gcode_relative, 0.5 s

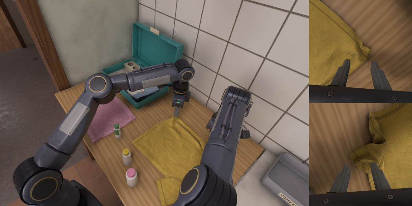R 647 -43 76, 1 2 -100, -97 23 -1, 40. L 636 166 68, 1 -1 -100, 80 60 0, 40. Base. Camera 182 -180 670, 47 53 -71, 77 -64 3

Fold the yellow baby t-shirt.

T1 G91 G1 X-1.0 Y-2.8 Z2.5 A-0.7 B0.2 C16.7 S39.7
T2 G91 G1 X-1.1 Y3.2 Z2.0 A0.3 B0.2 C-17.5 S39.6
